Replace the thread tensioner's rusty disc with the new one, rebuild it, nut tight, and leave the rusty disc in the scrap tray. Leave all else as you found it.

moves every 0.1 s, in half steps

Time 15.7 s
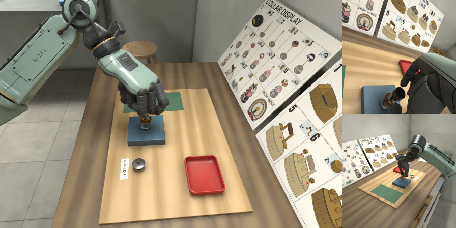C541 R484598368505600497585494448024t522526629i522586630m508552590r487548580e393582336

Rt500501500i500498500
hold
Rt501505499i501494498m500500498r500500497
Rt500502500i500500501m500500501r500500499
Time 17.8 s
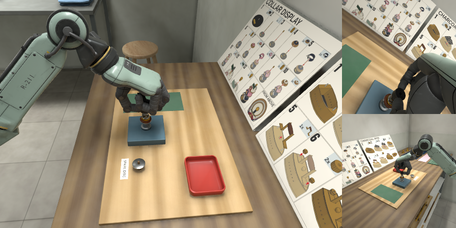C541 R486598367506600500599494509007t522536628i525574631m508552579r487549571e391590325

R502500501502436501500
R502500501502436501500m500501498r500501497
R502500501500438500500
R499500502500438500500i501489495m500502499r499502499
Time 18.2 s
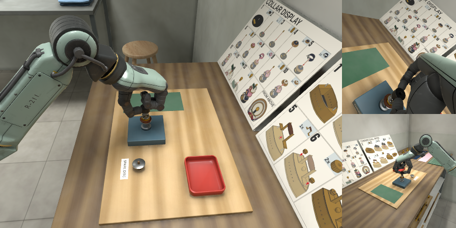C541 R486598368505600502584495554008t522536628i525574631m508553577r487551568e395591318

R499498502502436501500
R501498503501436503500
R501496503502436501500
R499496502502436501500
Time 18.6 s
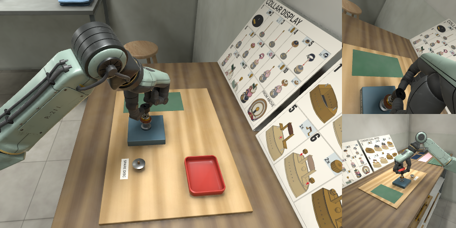C541 R486598368503600504553495585009t522536628i524573631m508554576r486552568e402585313

R499496502500436500500
R499496502500442500500
R500498500502464501500
hold
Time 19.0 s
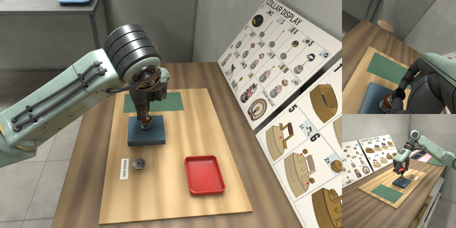C541 R486597369501600505515495599009t522536628i524573631m508554576r486552568e410576312

R498500499
hold
R499498502500502500500
R500490509500512500500
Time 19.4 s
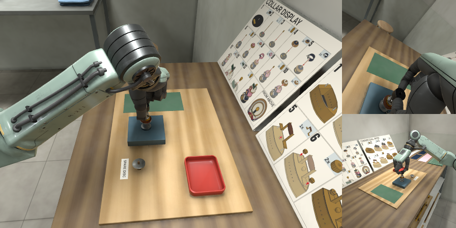C541 R486597369501600506517494598009t522536628i524573631m508554576r486552568e410576312

R500482515500522500500
R497486525500530500500
R497494534500534500500
R497502536500534500500
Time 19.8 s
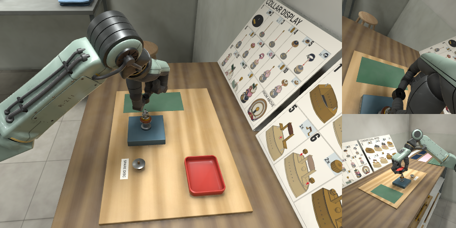C541 R486594374501600505536495593009t523536628i524573631m508554576r486552568e407579315

R497506536498534499500
R497506536498534499500
R497508534501534498500
R497512534501534498500
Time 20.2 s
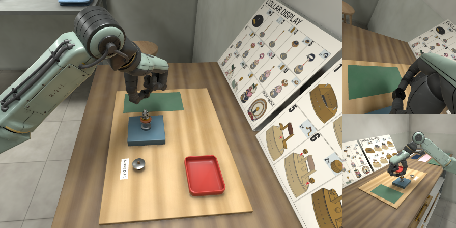C541 R485596383503600504562495579009t523536628i524573631m508554576r486552568e402583321

R497514534500534500500
R496518531500534500500
R495522529499536497500
R495526524499536497500
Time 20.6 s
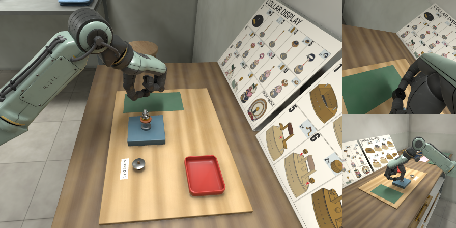C541 R484600389504600503581495559009t523536628i524573631m508554576r486552568e396585326

R496528522500534500500
R498532519500534500500
R498534514498534499500
R498536510498534499500
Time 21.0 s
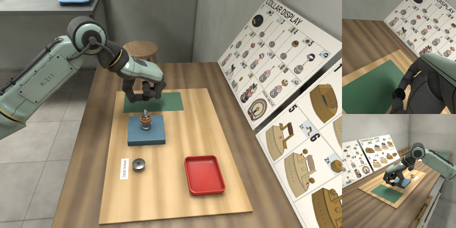C541 R484608393504600502593495536009t523536628i524573631m508554576r486552568e391587331

R497536507501534498500
R497536503501534498500
R497536501498532499500
R500530500498522499500
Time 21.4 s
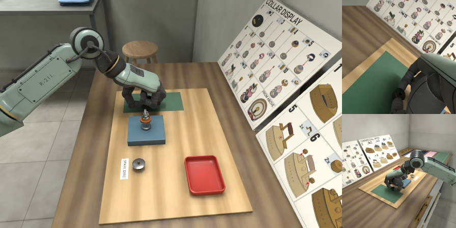C541 R483616393505600501599495512009t523536628i524573631m508554576r486552568e388588334

R499520502500510500500
R498510499
hold
hold
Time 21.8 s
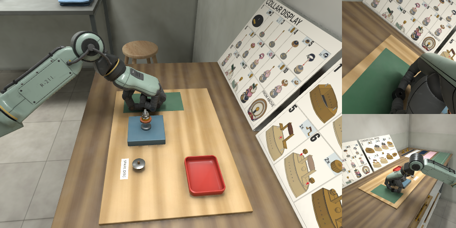C541 R483618394505600501599495509009t523536628i524573631m508554576r486552568e387589334

hold
Rt500504498i501494497
R500500500t500500501i500499500
Rt500499500i500501500
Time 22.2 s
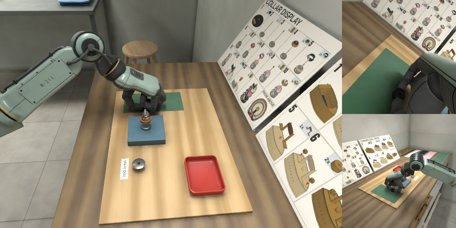C541 R483618394505600501599495509010t522536629i524574631m508554576r486552568e387589334

hold
Rt500499499i500501499
Rt500498500
Rt500494502i499505500m500500501r500500501
Rt500493501i499508500m500499506r500498505
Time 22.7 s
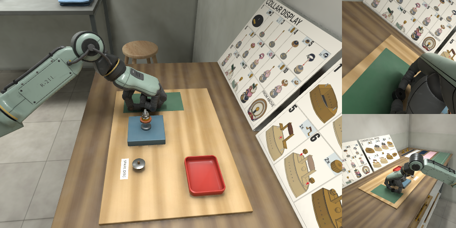C541 R483618394505600501599495509014t522532629i523577630m508554576r486552568e387589334

Rt500496500i499506500m500500507r501497508
Rt500498499m500500507r501497508
R500488500m500500506r500499506
R500466500m500499505
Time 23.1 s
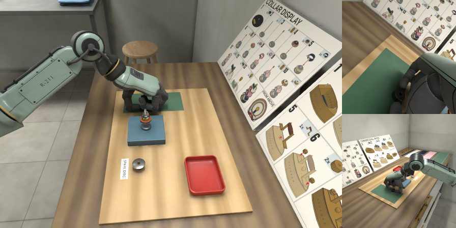C541 R483617394505600501599495509021t522528629i523583631m508554585r487548577e387588334

R501452494t500501500m500499504r500500502
R501454483t500502500
R502468481
R501484489m500500501
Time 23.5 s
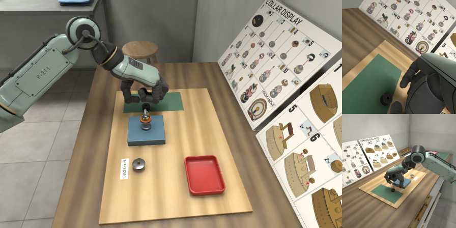C541 R484608391505600501599495509019t522529629i523583631m508553589r487548579e389587334

R501496498
hold
hold
Rt500499501i500501502m500500501
Rt500493510i500510512m499501513
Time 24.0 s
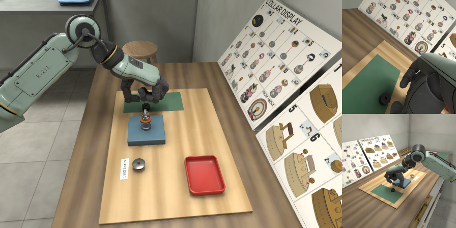C541 R484607391505600501599495509019t522530629i523583631m508553590r487548579e389587334

Rt501479519i503525519m498515539
Rt501466517i503535514m499551554
Rt498468507i506528504m501566541
Rt497481500i506514499m502548516
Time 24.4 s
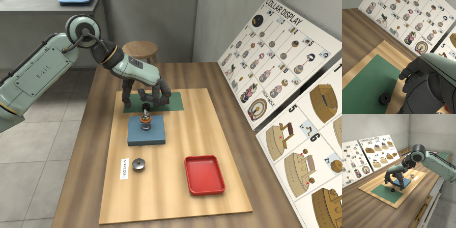C541 R484607391505600501599495509081t523501649i525617650m506586643r487548579e389587334

Rt497492499m502526502
Rt498496499
Ri501500500
Rm500502500
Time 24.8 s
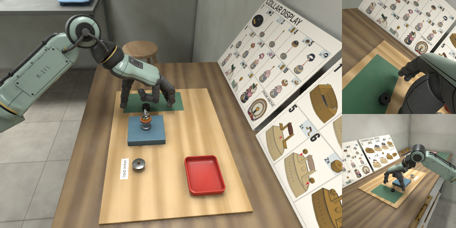C541 R484607391505600501599495509115t519487647i530625649m508625650r487548579e389587334

R500496500t500507501i500495501m500497500
R500486500t500511501i500492501m500493500
R500474500t500512501i500490500m500490500
R500468500t500511500i500490500m500490500
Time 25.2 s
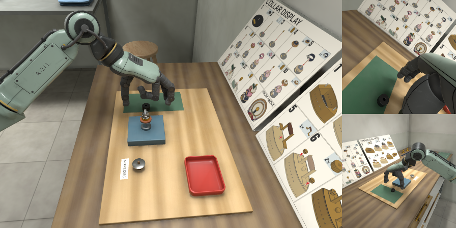C541 R484605391505600501599495509104t519496648i531618650m508620650r487548579e390586335

R501466498t500510500i500490500m500490500
R500466496497500501500t500510500i500490500m500489500
R501464489t500511500i500490500m500489500
R500468480497500501500t500511500i500490500m500489500
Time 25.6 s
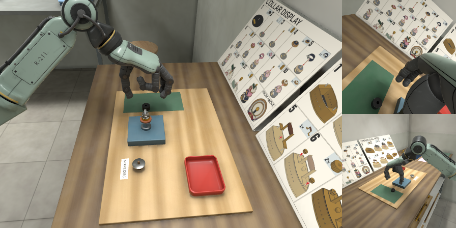C541 R484598390505600500599495510077t519509649i530604650m508606650r487548579e392583336

R503472470t500511500i500490500m500490500
R503476460497500501500t500510500i500489500m500490500
R503482451t500509500i500489500m500490500
R502488448497500501500t500508500i500489500m500489500
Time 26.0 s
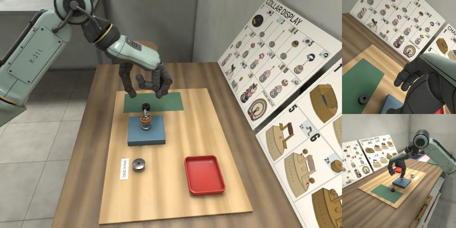C541 R484591381505600498599496510046t519524649i531589650m508591650r487548579e394583333

R502496448496500500500t500507500i500495500m500494500
R503500455t500502500i500495500m500495500
R503500464497500501500t500503500m500496500
R501500474t500502499i500497499m500498499
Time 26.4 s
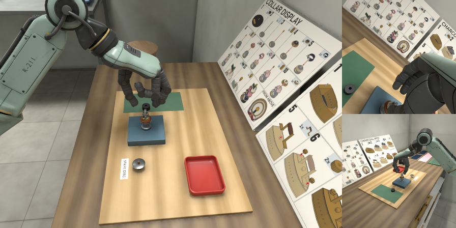C541 R485591371505600496599496510033t519530649i531581650m508582650r487548579e394586329

R500500480t500499500i500499500m500499500
Rt500501500m500499500
Rt501507499i500497499m500496499r500500498
Rt500500501i500501500m500499500r500500501
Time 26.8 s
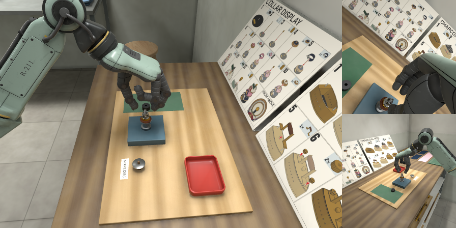C541 R485591368504600496599496510030t519531648i530580650m508581650r487548579e394587327

Rt500499500r500500501
R500504500
R500516500
R497526501
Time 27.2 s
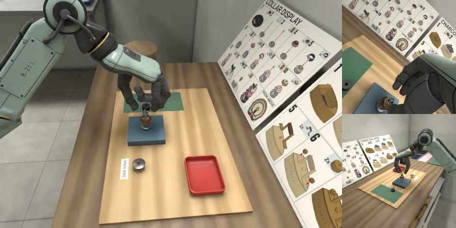C541 R485592368504600496599496510030t520532648i531581650m508580650r487548580e394587327

R499526502
R500524500
R500520500
R500512500
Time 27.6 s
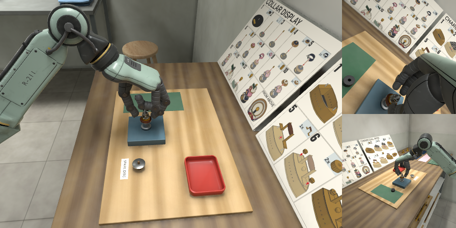C541 R485598369504600495599496510030t520532648i531581650m508580650r487548580e392590326

R500504500
hold
hold
Rt500502500i500497500m500498500
Rt500504500i500495500m500495500
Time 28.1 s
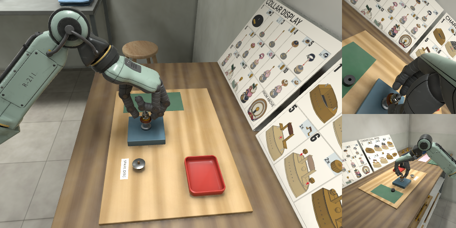C541 R485598369504600496599496510027t520533648i531579650m508579650r487548580e392590326

Ri500495500
Rt500503500i500495500m500495500
Rt500503500i500495500m500495500
Ri500494500m500495500
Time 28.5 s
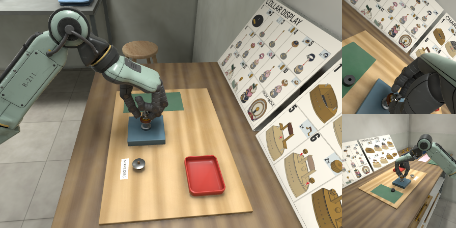C541 R485598369504600496599496510016t520537648i531573650m508572650r487548580e392590326

Rt500503500i500494500m500495500
Rt500503500i500494500m500495500
Rt500504501i500494500m500495500
Rt500501500i500498499m500499499
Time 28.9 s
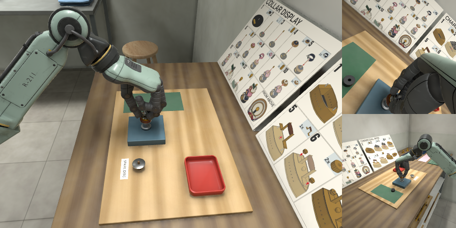C541 R485598369504600496599496510010t520539649i531567651m508568651r487548580e392590326

R498502499t500505498i499497498m500498498r500500498
Rt501509496i499495497m500496497r500500496
R500498500t501510497i499494498m499495498
R500492500i499493498m499494498r500500496
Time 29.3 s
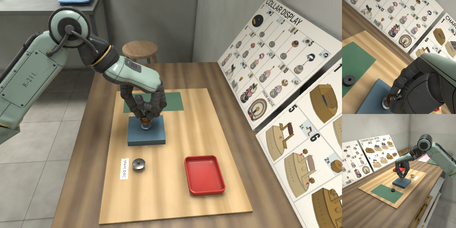C541 R485598368504600496599496510008t520540648i531567650m508568649r487548576e392590326

R500484500r500500497
R500476500m500495498r500500497
R500470500t500509498m500495498r500501497
R498470499
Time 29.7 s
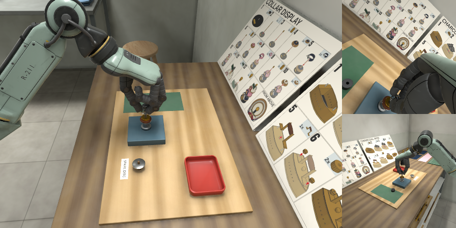C541 R485593369504600496599496510006t520541648i531565650m508567650r487549572e393588327

R498476499m500494498r500501497
R500486500
Rt500510497i498494498m500493497r500501497
hold
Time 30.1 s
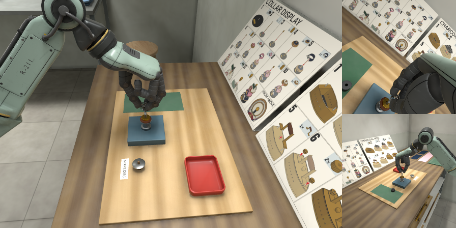C541 R484590368504600496599496510005t520541648i531565650m508567650r487550568e394586328

hold
R498500528i499495499r500501499
R495502559
R493510581
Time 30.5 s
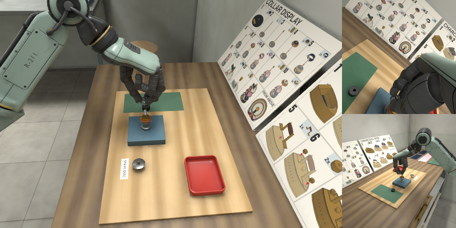C541 R484591377504600495599496510005t520541648i531565650m508567650r487551567e394585331

R493522591
R493540583
R494554565500500500500
R496562542
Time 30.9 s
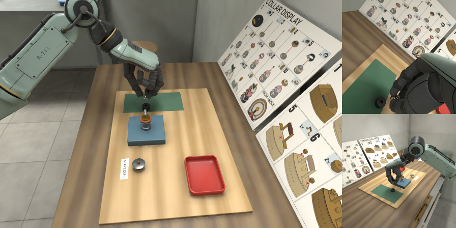C541 R483599392503600495599497510005t520541648i531565650m508567650r487551567e392581339

R497562521
R499548506
R499526502t500508498i499495498
R498522499
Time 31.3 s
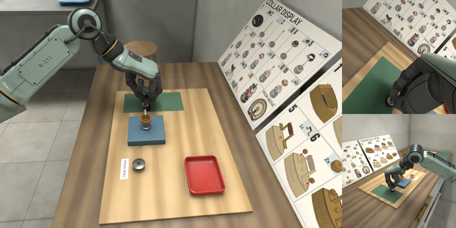C541 R482607395504600496599496510000t519551645i530561649m508562648r487551567e390583339

Rt501502500
R501522498i499497499
hold
hold
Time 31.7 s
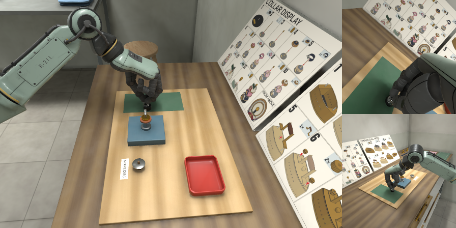C541 R482607395505600496599496510000t519551645i530562649m508562648r487551567e390583339

hold
hold
hold
hold
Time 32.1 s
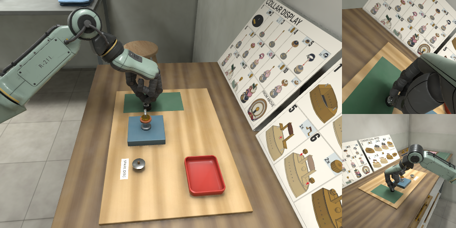C541 R482607395505600496599496510000t519551645i530562649m508562648r487551567e390583339

hold
hold
hold
hold
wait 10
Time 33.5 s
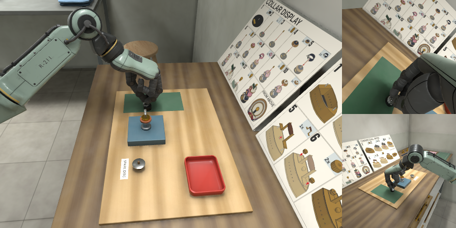C541 R482607395505600496599496510000t519551645i530562649m508562648r487551567e390583339

hold
hold
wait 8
R498516499t501500500i499497499m500499500
R498510499t501494502i500504500m500505501r500499504
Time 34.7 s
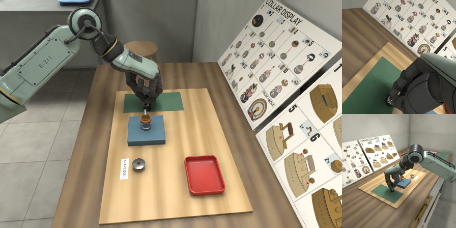C541 R482607395505600496599496510000t519551645i530562649m508563648r487551567e390583339

R500506500t500485503i501513501m500513502r500499508
R500502500t500481503i501517501m500515501r500500509
R498502499t500481503i500514501m500512501r500499507
R500500500t501487501r500498505
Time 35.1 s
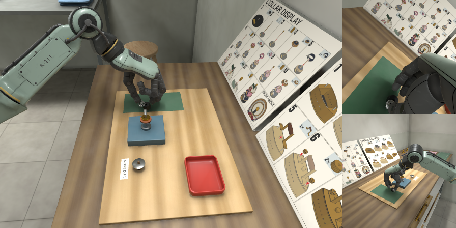C541 R482607395504600495599497510025t519534648i531578650m508578650r487550577e390583339

Rt500495500m500503500
R501496498t500501500
R499492497
R501486498
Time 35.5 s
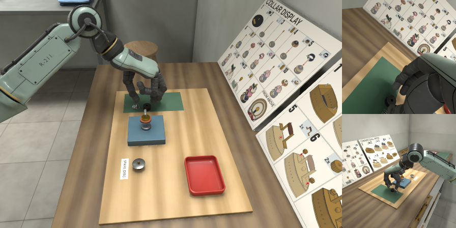C541 R482605395504600495599497510031t519531649i531581650m508581650r487548580e390583339

R502484496t500501500
R501486494
R500492496
hold
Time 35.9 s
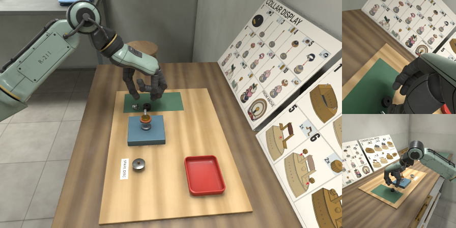C541 R482603394504600495599497510030t520531649i531581650m508581650r487548580e391582339

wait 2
Rt500496501i500506501m500496498
Rt500482503i497521503m499481484
Rt500467501i495532501m499475465
Rt500464498i491533497m500480452
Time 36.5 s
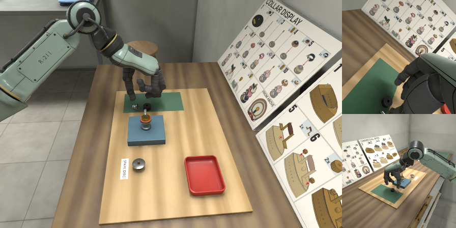C541 R482603394504600495599497510050t519513651i528603653m507561630r487548580e391582339

Rt500474496i493522495m501492461
Ri495511497m501497482
Rm500499493
Rm500500497
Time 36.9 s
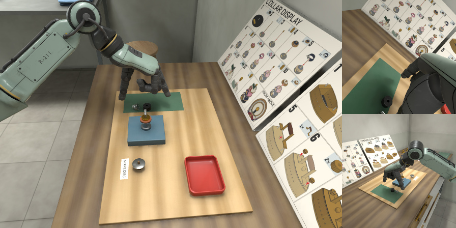C541 R482603394504600495599497510082t519487648i520624649m508552592r487548580e391582339

R498500499498498499500t500501500i499499500m500501497
R498502499494488495500t500505501i499497501
R496504500490478489500t500508501i499494501
R494506499486472487500t500510501i500492500
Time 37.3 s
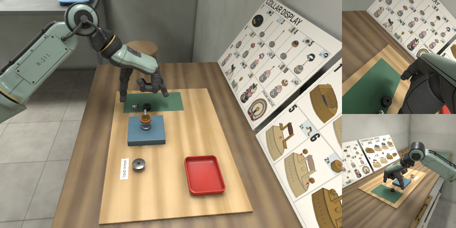C541 R482603394509599491598493519074t520492648i519619650m508553590r487548580e389584338

R494508499486472487500t500510500i500491499
R494506499486472487500t500510500i500491499
R494508499486472487500t500510500i500491500
R496506500486472487500t500509499i500490496
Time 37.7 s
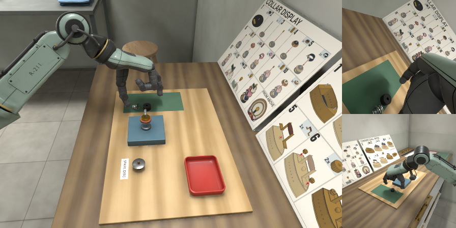C541 R481605394521596484590487541055t520505649i519606650m508553590r487548580e385590336

R494506499486472487500t500510493i500490490
R494508499486472487500t501511485i501491485
R494508499486472487500t502509484i503492486
R494506499486472487500t501505488i502491491
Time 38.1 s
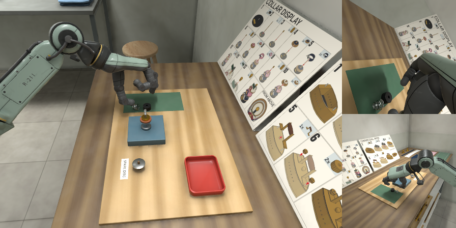C541 R481606394533592480579484559035t521519638i521593636m508553590r487548580e381594333

R496506500486472487500t501506494i502491497
R494508499486472487500t501508497i501492499
R495508497486472487500t501510499
R494508499486472487500t500499500i500499499
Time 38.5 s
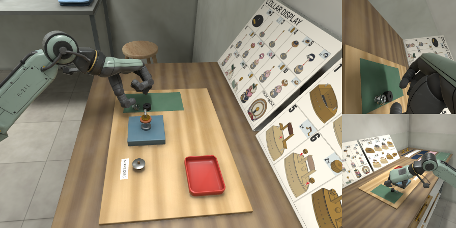C541 R480607393549585479561485578019t522529629i523581630m508553590r487548580e378598329

R494506499486470487500t500498500i500499500
R494506499488472488500t500501500
R494506499488472488500
R494508499486472487500t500505500
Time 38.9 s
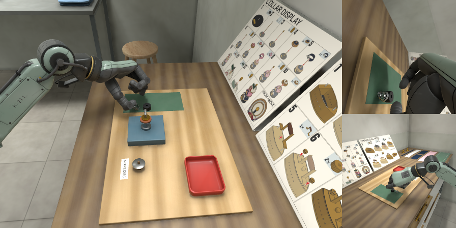C541 R479608394561577483540488591017t522530629i523581630m508552589r487548580e375602325

R495508497486472487500t500502499i500497499m500500499r500500499
R495508497486472487500t500501500i500499500m501500500r500500501
R494508499487474490500t500500499i500499500m501500500r499500500
R496504500492484494500t500501500i500501500m500500501r500500501
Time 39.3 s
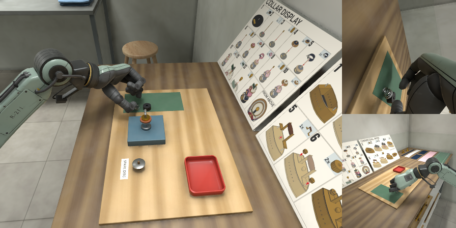C541 R478610394572569489519496598015t522532629i523579630m508552589r486548580e373604322

Ri500501500
R501500498500500500500
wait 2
Rt500499500
R500506500
